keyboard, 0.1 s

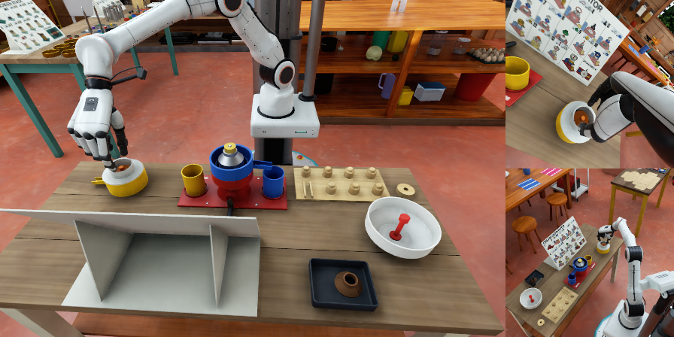R -406 476 620, 1 100 0, -6 0 -100, 29, tips 21 31 176, 22 102 178, 9 61 105, -14 57 94, -30 55 85. Camera 1328, -1 65 76, 100 2 0

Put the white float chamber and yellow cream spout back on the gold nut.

> z4 thumb 0 -3 1 index -1 5 0 middle 0 1 1
